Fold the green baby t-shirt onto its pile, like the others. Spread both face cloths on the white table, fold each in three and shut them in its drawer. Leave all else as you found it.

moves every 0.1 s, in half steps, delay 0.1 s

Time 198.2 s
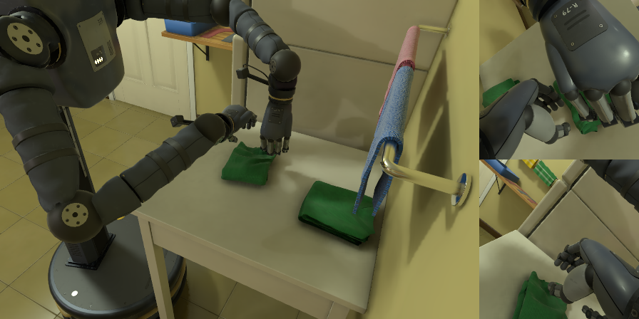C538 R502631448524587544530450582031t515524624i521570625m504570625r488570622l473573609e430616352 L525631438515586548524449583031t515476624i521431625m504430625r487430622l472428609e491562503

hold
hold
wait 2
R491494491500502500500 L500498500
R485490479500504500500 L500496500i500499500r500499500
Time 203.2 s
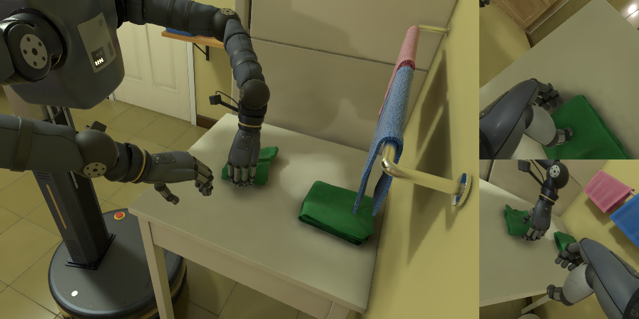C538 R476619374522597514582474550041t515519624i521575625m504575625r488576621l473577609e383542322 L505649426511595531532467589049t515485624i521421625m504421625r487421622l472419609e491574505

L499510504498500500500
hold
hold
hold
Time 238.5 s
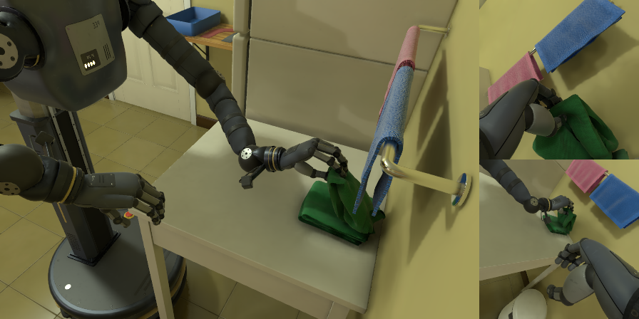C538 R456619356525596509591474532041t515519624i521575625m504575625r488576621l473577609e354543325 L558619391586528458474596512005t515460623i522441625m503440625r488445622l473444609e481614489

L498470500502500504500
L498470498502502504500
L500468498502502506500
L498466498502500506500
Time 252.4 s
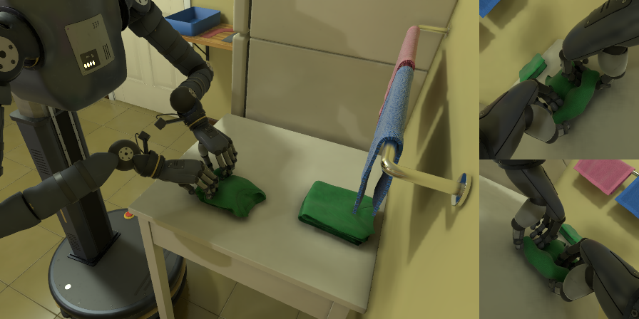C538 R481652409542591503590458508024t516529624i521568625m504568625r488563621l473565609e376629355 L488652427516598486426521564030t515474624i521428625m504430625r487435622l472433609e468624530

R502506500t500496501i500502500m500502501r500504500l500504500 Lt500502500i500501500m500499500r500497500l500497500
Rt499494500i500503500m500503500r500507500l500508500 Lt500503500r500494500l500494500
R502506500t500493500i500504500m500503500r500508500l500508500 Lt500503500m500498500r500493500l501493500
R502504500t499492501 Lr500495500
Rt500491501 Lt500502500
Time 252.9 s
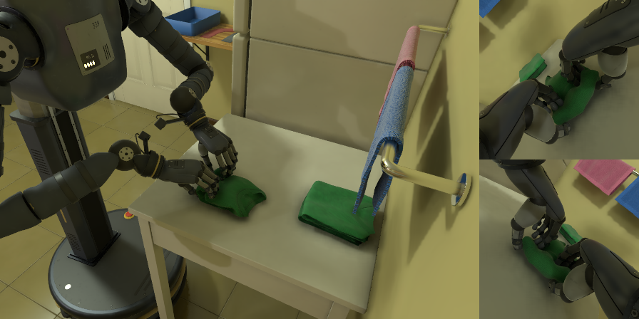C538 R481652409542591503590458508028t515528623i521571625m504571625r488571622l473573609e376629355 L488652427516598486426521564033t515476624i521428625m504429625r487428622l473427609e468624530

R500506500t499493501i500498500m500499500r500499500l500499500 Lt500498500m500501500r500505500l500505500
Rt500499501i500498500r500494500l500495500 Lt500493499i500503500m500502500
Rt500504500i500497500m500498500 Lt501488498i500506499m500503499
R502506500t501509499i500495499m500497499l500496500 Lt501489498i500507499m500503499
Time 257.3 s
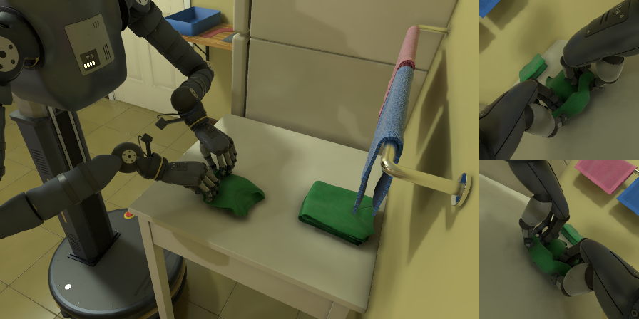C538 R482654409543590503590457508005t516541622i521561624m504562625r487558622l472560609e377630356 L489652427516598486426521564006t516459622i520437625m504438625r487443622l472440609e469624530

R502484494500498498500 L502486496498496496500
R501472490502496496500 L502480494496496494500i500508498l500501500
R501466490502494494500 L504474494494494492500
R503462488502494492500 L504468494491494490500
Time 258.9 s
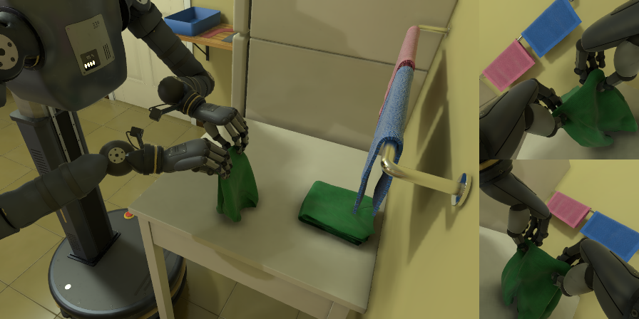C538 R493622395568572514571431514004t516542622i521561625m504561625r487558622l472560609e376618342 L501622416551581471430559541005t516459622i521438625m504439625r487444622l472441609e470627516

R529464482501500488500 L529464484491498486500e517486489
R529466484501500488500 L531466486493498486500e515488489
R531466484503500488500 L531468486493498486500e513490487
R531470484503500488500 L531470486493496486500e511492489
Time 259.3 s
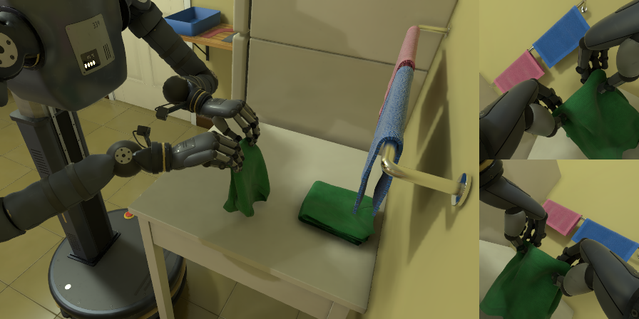C538 R500614392574565516564424513004t516542622i521562625m504561625r487557622l472560609e380617340 L508614412560573468436568535005t516459622i521438625m504439625r487444622l472441609e473624513

R529472486501500488500 L531472486493498488500i500508497e509492489
R527474487501500490500 L529474488493498488500e510492493
R527476487502500492500 L528476491493498490500e510492493
R525478489502498492500 L528480491493498490500e510492493
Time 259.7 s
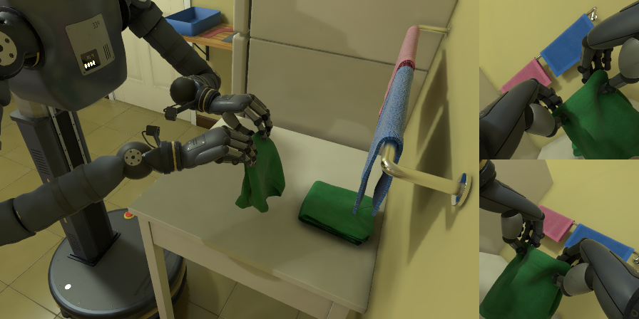C538 R507607388579559517557419512004t516542622i521562625m504561625r487557622l472560609e386617341 L515607409568565466442576530005t516459622i521439625m504439625r487444622l472441609e476622510

R524482491502498492500 L526482493495498490500
R522484493502500492500 L522484493496498492500
R520486493502500494500 L518486495496498494500
L512492497498500496500
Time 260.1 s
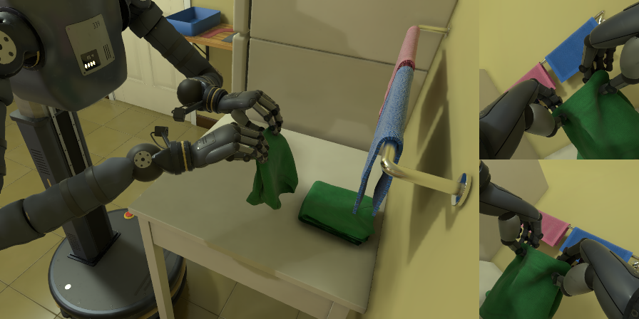C538 R512603386582554519553416512004t516542622i521562625m504561625r487557622l472560609e390618341 L521603407572560464446580527005t516459622i521439625m504439625r487444622l472441609e478621509

R502498498
hold
hold
R500498500
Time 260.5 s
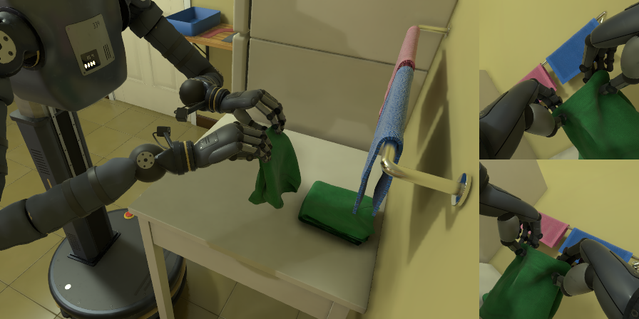C538 R513603386582554519552416511004t516542622i521562625m504561625r487557622l472560609e390618341 L521603407572559464447581527005t516459622i521439625m504439625r487444622l472441609e478620509

hold
hold
hold
hold
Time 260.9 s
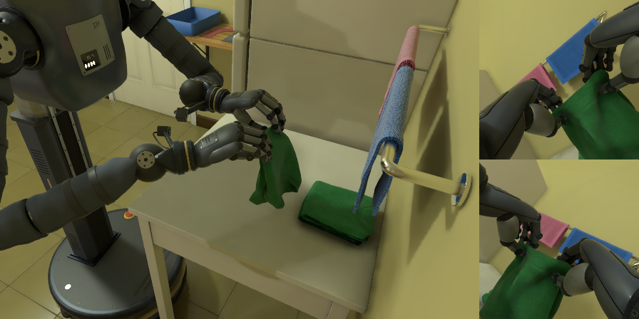C538 R513603386582554519553416511004t516542622i521562625m504561625r487557622l472560609e390617341 L521603407572559464447581527005t516459622i521439625m504439625r487444622l472441609e478620509

hold
hold
hold
hold
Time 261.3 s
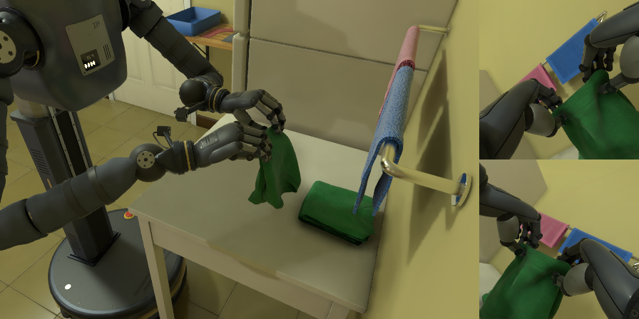C538 R513603386582554519553416511004t516542622i521562625m504561625r487557622l472560609e390617341 L521603407572559464447581527005t516459622i521439625m504439625r487444622l472441609e478620509

hold
hold
hold
hold
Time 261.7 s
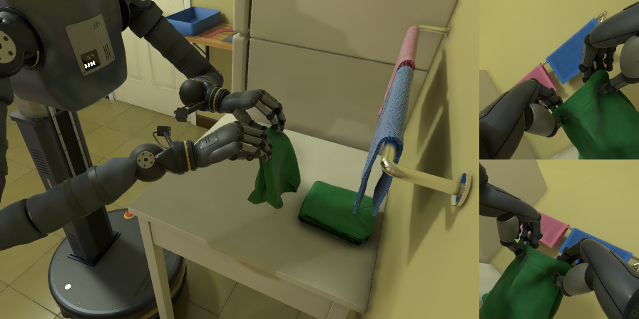C538 R513603386582554519553416511004t516542622i521562625m504561625r487557622l472560609e390617341 L521603407572559464447581527005t516459622i521439625m504439625r487444622l472441609e478620509

hold
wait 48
R508498496500502498500 L510498497500500498500
R518496493500502496500 L522496493498500496500
R526494493 L530496492496500494500
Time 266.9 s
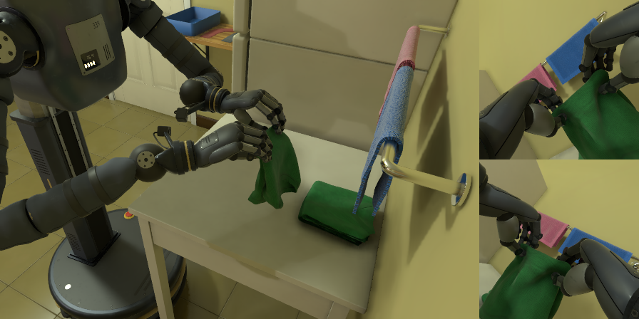C538 R514603386583553518552415511004t516542622i521562625m504561625r487557622l472560609e392618342 L523602407573559464448581527005t516459622i521439625m504439625r487444622l472441609e478620508

R530494490502500496500l500499500 L532496492496500494500
R532494490502502494500 L536496492498498494500
R534494490502502494500 L538494490498498494500e514486493
R536492490502502494500 L540494490496500494500
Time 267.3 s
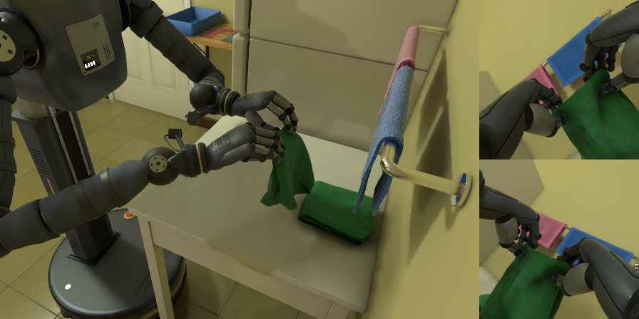C538 R521602384585550518549413510004t516542622i521562625m504561625r487557622l472559609e397619344 L530601404575555463451584524005t516459622i521439625m504439625r487444622l472441609e480618507

R540494490500502494500 L544496492496500492500
R542494492500502494500 L548498491496500492500
R544496494502502492500 L550496493496500492500
R546498494502504492500 L550498493496500492500
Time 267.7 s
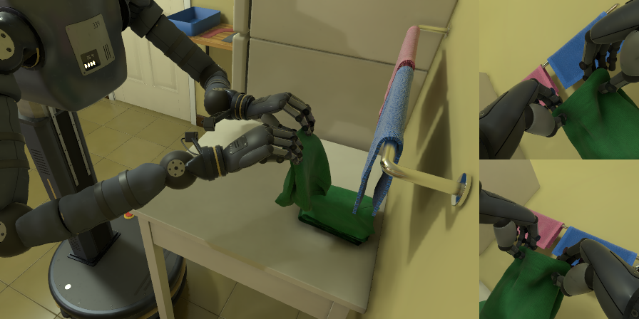C538 R530600382587546517545411509004t516542622i521562625m504561625r487557622l472559609e405620348 L540600402578549461456587522005t516459622i521439625m504439625r487444622l472441609e482616505

R546500494502504492500 L552500495496502492500
R548500495502504492500 L554500497496504492500e512484497
R550500499501504490500 L554500501496504492500e514484499
R550502501501506490500 L556502503495504490500e512488497
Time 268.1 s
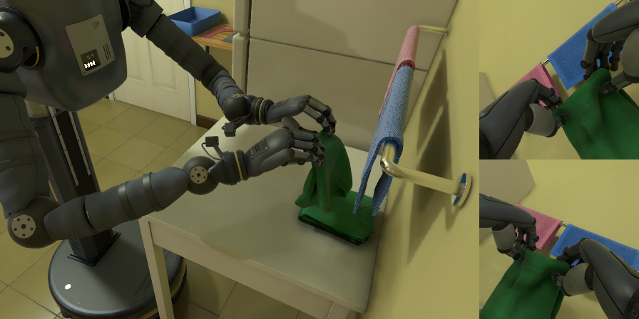C538 R539600381590541515541409507004t516542622i521562625m504561625r487557622l472559609e412622354 L550600401580544459461590520005t516459622i521439625m504439625r487444622l472441609e483614504

R552502501502506492500 L556502503495504490500e508490494
R552500503500504492500 L556500503496504492500e507486490
R548500503499504490500 L554502503496504492500e509486487
R546502502501506490500 L552502503496504492500
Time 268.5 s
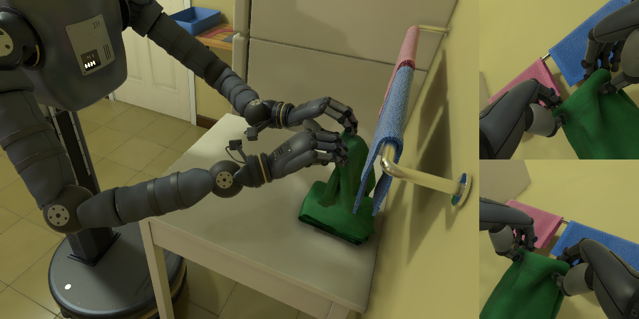C538 R553600381593534512534406505004t516542622i521562625m504561625r487557622l472559609e424623367 L564600401581537455468593518005t516459622i521439625m504439625r487444622l472441609e486611502

R548504499502506492500 L550502503496504494500
R546504500502504494500 L550504501496504496500
R544506500500504494500 L548506501496504494500
R540508498500504494500 L542508500
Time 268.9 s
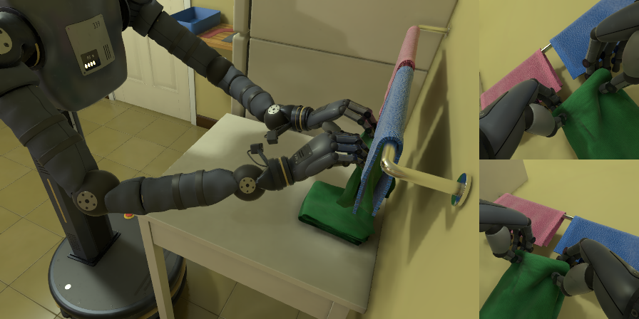C538 R563601382595529510529404503004t516542622i521562625m504561625r487557622l472559609e434621377 L575601401581532451472595517005t516459622i521439625m504439625r487444622l472441609e488607497

R536510496500504496500 L538508498498502496500
R530512494502502496500 L532510496498502496500
R524514493 L526516497498502496500
R520516493500502498500 L522518495498502498500
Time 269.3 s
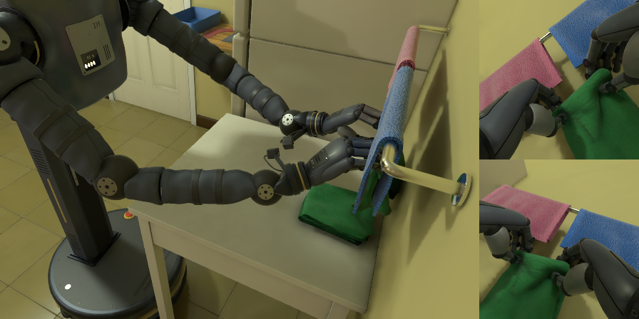C538 R570603381596526508526403502004t516542622i522562625m504561625r487557622l472559609e440617381 L582603401581529449475596516005t516459622i521439625m504439625r487444622l472441609e490603493

R516516493500502498500 L518516495498502498500
R508510496500500498500 L510510497
L502502500
L498498500500500500500
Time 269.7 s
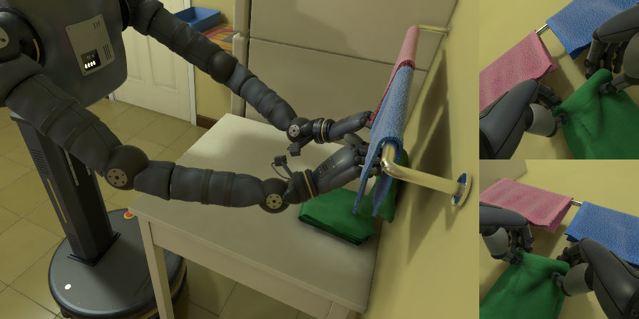C538 R574606380597524508524403502004t516542622i522562625m504561625r487557622l472559609e444612383 L586606399581527447477596515005t516459622i521439625m504439625r487444622l472441609e490599487

L500500502
hold
hold
hold
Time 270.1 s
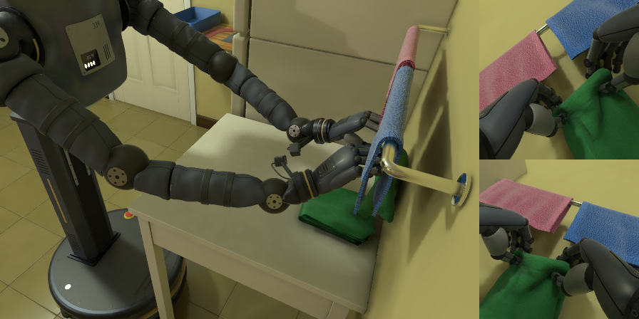C538 R574606380597524508524403502004t516542622i522562625m504561625r487557622l472559609e444612383 L586606399580527447477596515005t516459622i521439625m504439625r487444622l472441609e490599487

hold
hold
hold
hold
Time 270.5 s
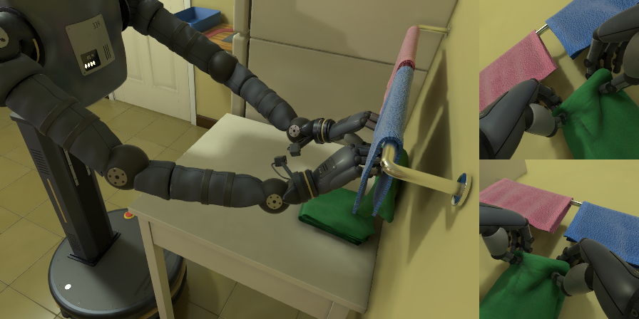C538 R574606380597524508524403502004t516542622i522562625m504561625r487557622l472559609e444612383 L586606399581527447477596515005t516459622i521439625m504439625r487444622l472441609e490599487

hold
hold
hold
hold
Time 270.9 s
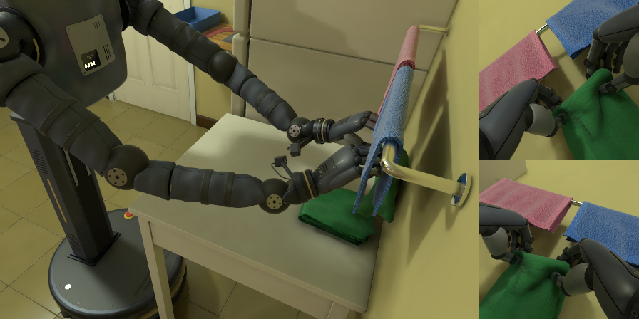C538 R574606380597524508524403502004t516542622i522562625m504561625r487557622l472559609e444612383 L586606399581527447477596515005t516459622i521439625m504439625r487444622l472441609e490599487

hold
hold
hold
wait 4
R498510500 L498506500
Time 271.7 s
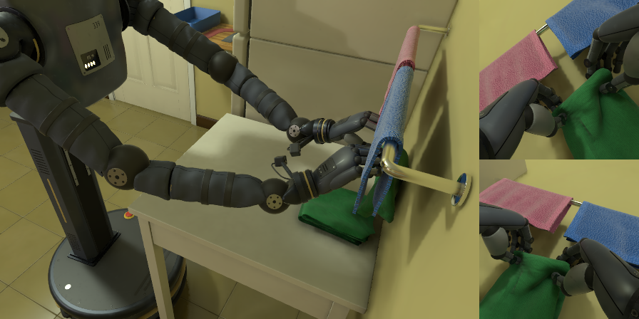C538 R574606380597524508524403502004t516542622i522562625m504561625r487557622l472559609e444612383 L586606399581527447477596515005t516459622i521439625m504439625r487444622l472441609e490599487

R498520500 L498514500
R496526500 L498520500
R496526500 L498520502
R492528502500498502500 L494520504502500502500
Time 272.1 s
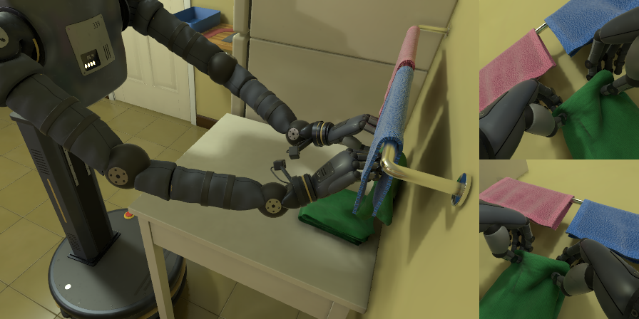C538 R573611380597524508524403502004t516542622i522562625m504561625r487557622l472559609e444612384 L585610399581527447477596515005t516459622i521439625m504439625r487444622l472441609e490600485

R488526505 L490518505
R482524507500498502500 L482518509500498502500
R477520511 L477520513
R475520513500498502500 L477520515502498502500
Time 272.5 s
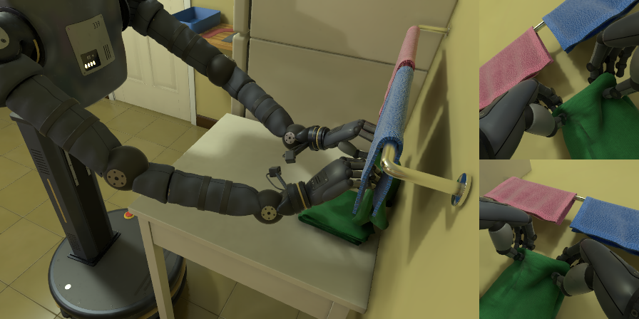C538 R571616381596525509525403502004t516542622i522562625m504561625r487557622l472559609e442615384 L583613400580529448476596516005t516459622i521439625m504439625r487444622l472441609e489603488

R475520513500496504500e469526490 L477518513502496502500
R475520511500496504500e469524486 L475520513502496504500
R473522511498498504500 L473520513502498504500
R473522513498496504500 L475520515502498504500
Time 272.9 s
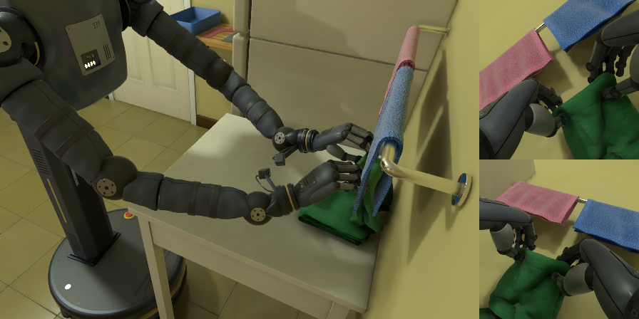C538 R565621384595528511528404503004t516542622i522562625m504561625r487557622l472559609e434622382 L577619404581532451473595517005t516459622i521439625m504439625r487444622l472441609e486610496

R473522513500496504500 L475520515502496504500
R473522511500496506500 L475522515502496504500
R473522511498496506500 L475522513502496504500i499507498
R475520511498496506500 L475524513502496506500
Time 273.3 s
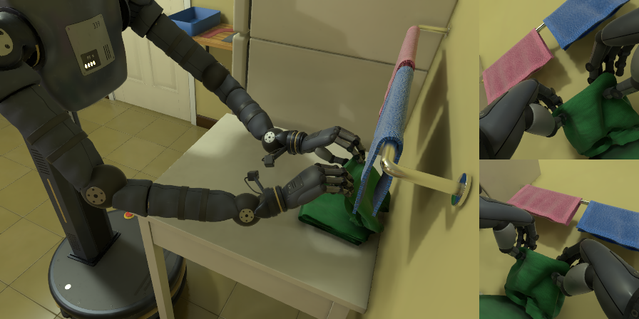C538 R559626387594532513532405504004t516542622i522562625m504561625r487557622l472559609e428627381 L571624407581535453470594518005t516459622i521439625m504439625r487444622l472441609e483615501

R475518511500498506500 L477522515502496506500
R475520511500498506500 L479522515504498506500
R477520511498496506500 L479522513504498504500
R478518509498496506500 L479522511502498504500
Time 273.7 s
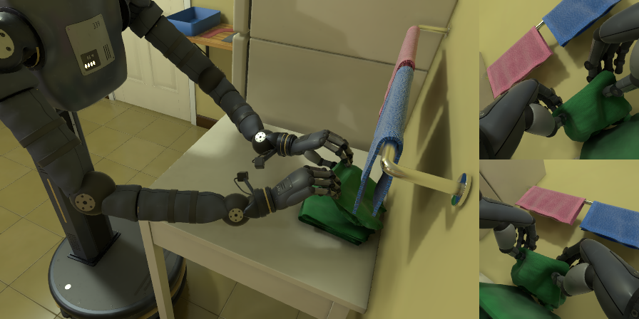C538 R554631390592536515536407505004t516542622i522562625m504561625r487557622l472559609e422630379 L566629410580540456465592520005t516459622i521439625m504439625r487444622l472441609e479619505

R480518507 L481520511502498506500
R480518509500498504500 L483520511502498506500
R482516509498498506500 L485518511502498504500
R484514507498498506500 L486516509502498504500
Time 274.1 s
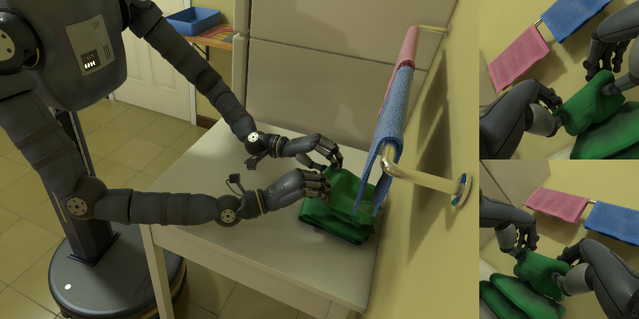C538 R550635393590540516540408507004t516542622i522562625m504561625r487557622l472559609e418632379 L562634412579544458462590521005t516459622i521439625m504439625r487444622l472441609e476622508

R486512505 L488514507502498504500
R488512505500500504500 L490514507502498504500
R490510505498500504500 L490514507502498504500
hold
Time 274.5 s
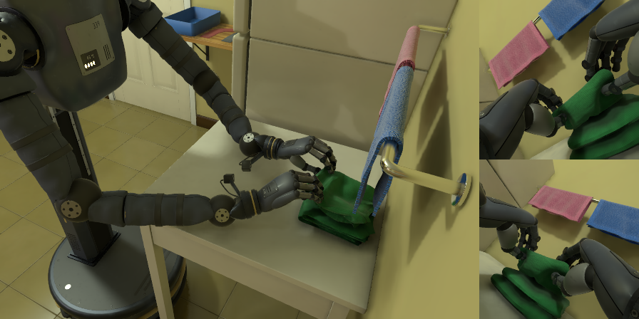C538 R547638394589543516543410507004t516542622i521562625m504561625r487557622l472559609e416633378 L559637414579547459459588522005t516459622i521439625m504439625r487444622l472441609e474623510

L500502502
hold
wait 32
R494502500 L498502502
R490504503500498500500 L494506504
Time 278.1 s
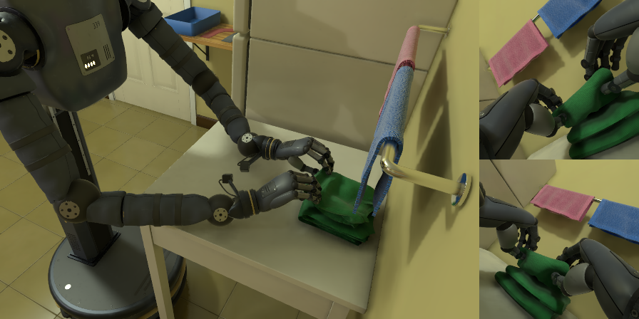C538 R546638394588544516543410508004t516542622i521562625m504561625r487557622l472559609e416633378 L559638414578547460458588522005t516459622i521439625m504439625r487444622l472441609e474624510

R490506503 L494508506
R492504502 L494506504498500500500
R494502502 L494504504
R494500500m500497499 L496502504
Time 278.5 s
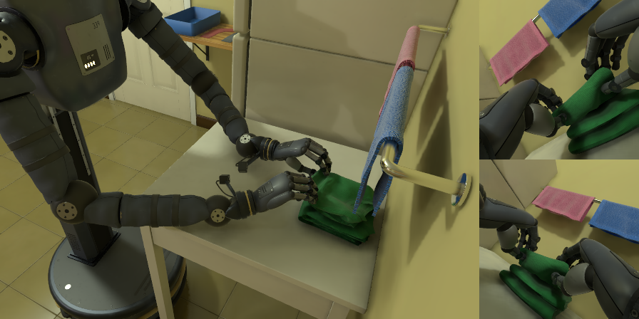C538 R544639395588544517543410508004t516542622i521562625m504561625r487557622l472559609e414634378 L557640415578547459458588521005t516459622i521439625m504439625r487444622l472441609e473624511

R494500500t500504499i499494499r500501500l500501500 L498500504t500495499i500506499r500499500l500499500
R494498498t499494501i499499500m500501500r500505500l500505500 L498498504t500505501i500501500m500499500r500494500l500495500
R496498498t499489502i500502500m500503501r500507500l500507500 L498498504t499510502i500497500m500497500r500492500l500493500
R496498500t498488502m500504501r500507500l500507500 L498498504t499510501r500493500l500493500e504494506
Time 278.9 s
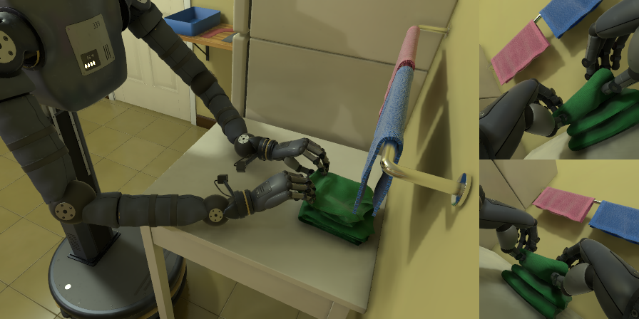C538 R543639395588544517543410508008t516539623i521562625m504561625r487560622l472561609e412634378 L556640416578547459458588521008t516462623i521439625m504439625r487441622l472439609e473625512

R494500502t499487501i500506500m500506500r500507500l500507500 L494500502t499512501i500493500m500494500r500493500l500493500
R494500502t500494501i500503500m500504500r500504500l500504500 L494498502t500506500i500496500m500497500r500496500l500496500
R492498502t500495500i500505500m500505500r500505500l500505500 L492500504t500505500i500495500m500495500r500495500l500495500
R490496505 L490498507t500503500r500496500
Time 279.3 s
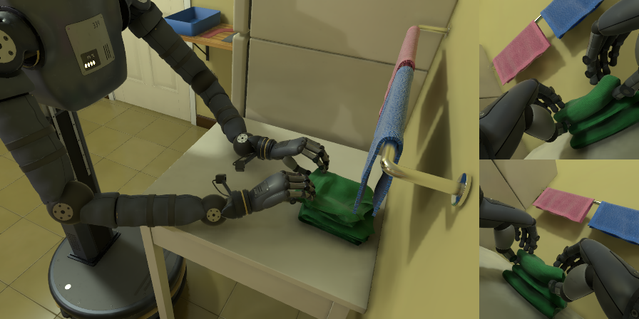C538 R542640396588544517543410508026t515526625i521567625m504567625r487567622l472569609e411635378 L555639417578547459458588521025t515473624i521433625m504434625r487433622l472431609e473624514

R488498507t500497500i500504500m500504500r500504500l500504500 L490498507t500504500i500496500m500495500r500495500l501495500
R486498505t500497500i500503500m500503500l500503500 L488496509t500504500i500496500r500496500
R484496505t500496500i500504500m500504500r500503500l500504500 L486496509t500504500i500496500m500496500r500497500l500496500
R484496505r500503500 L486496509r500498500
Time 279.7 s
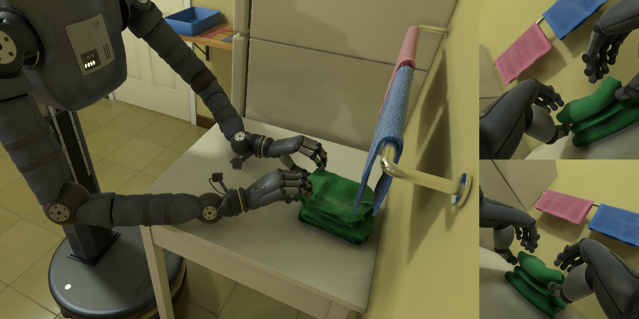C538 R539639397588544517543410508033t515523624i521571625m504571625r487572622l472573609e408636378 L553639418578547459458588521034t515478624i521429625m504429625r487428622l473426609e472625516

R480494505500500502500 L484494507502500502500
R476494505500500504500m500501500l500501500 L480494507t500501500i500499500r500499500l500499500
R474490503500500504500t500499500 L476492507502498504500
R474488501500500504500 L476490507
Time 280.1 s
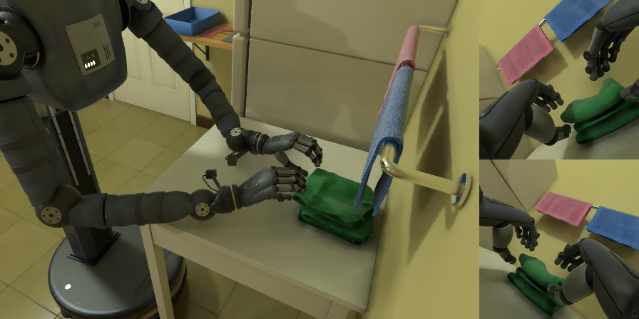C538 R535638398587546517545411508038t515521624i521573625m504574625r487574622l472576609e403637376 L549638420578548460457587522038t515480624i521427625m504427625r487426622l472424609e470626520

R478488499500500504500 L480486505502498504500
R482486497498500506500 L482486505502498506500
R482484497498500508500 L484484503502500506500
R482482495498500508500 L486484503502500506500
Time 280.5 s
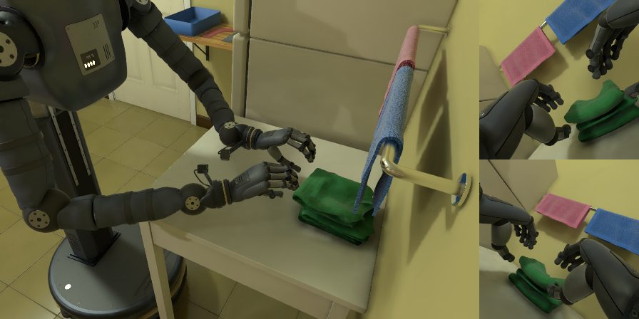C538 R530635398585549516549413509039t515520624i521573625m504574625r487574622l473576609e399636372 L544635421576552462453585523038t515480624i521426625m504427625r487426622l472424609e469626522

R484482495499500510500 L488480501504498506500
R486478495499502510500 L486478499504498508500
R486478495499502510500 L486476499502500508500
R486476493499500510500 L488476499502500508500
